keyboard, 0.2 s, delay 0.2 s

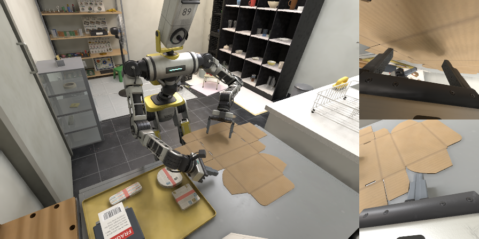R 163 618 496, 85 52 14, 19 -5 -98, 0. L 225 615 754, -22 68 -70, 96 0 -29, 110. Base. Camera 1451, 1 57 82, 100 -2 0

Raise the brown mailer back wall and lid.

-
